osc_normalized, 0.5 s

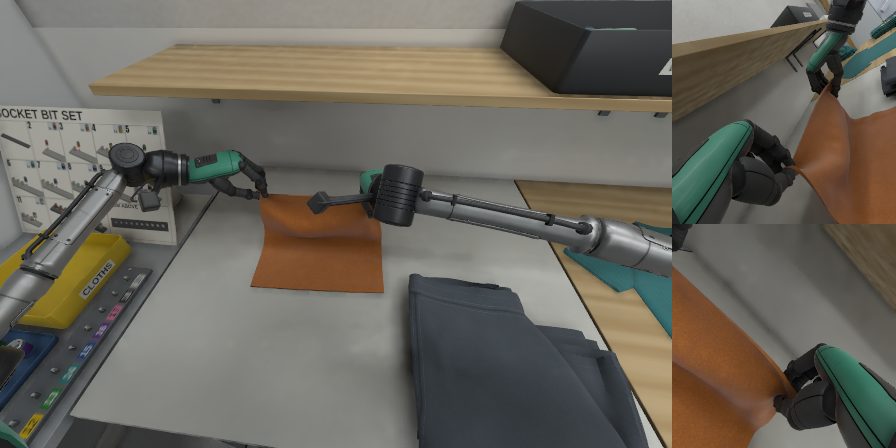R 554 5 920, 26 -3 -97, 95 19 25, 0, tips 15 43 123, 23 55 125, 4 54 125, -13 49 122, -28 51 110. L 565 245 933, 26 -45 -85, -44 73 -52, 0, tips 17 -45 122, 22 -57 125, 4 -53 124, -13 -50 122, -28 -53 109. Base. Head 8 38. Camera 140 12 1297, 70 11 -71, 14 -99 -2

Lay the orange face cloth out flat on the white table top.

[0.245, 0.005, -0.240, 0.026, 0.094, -0.003, 1.00, 0.000, 0.000, 0.000, 0.000, 0.000, 0.000, 0.000, 0.000, 0.000, 0.000, 0.000, 0.000, 0.000, 0.000, 0.000, 0.269, -0.001, -0.259, 0.057, 0.046, 0.184, 1.00, 0.000, 0.000, 0.000, 0.000, 0.000, 0.000, 0.000, 0.000, 0.000, 0.000, 0.000, 0.000, 0.000, 0.000, 0.000, 0.000, 0.000, 0.000, 0.000, 0.000]
